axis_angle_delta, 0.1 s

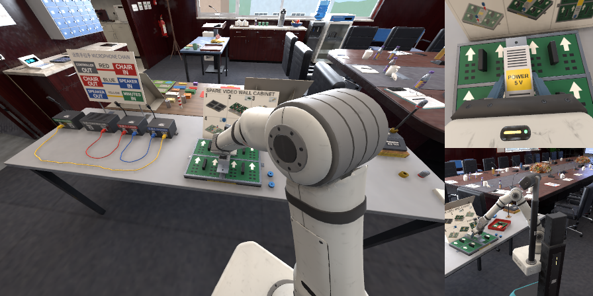R 424 471 876, 53 26 -81, 43 -90 -1, 54. Base. Camera -9 196 1428, 58 39 -71, 56 -83 0

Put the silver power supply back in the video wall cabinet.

position: 0.0 0.1 -0.2; rotation: 0.39 -0.58 0.71 0.7; gripper: 4.4
base: 0.0 0.0 0.0
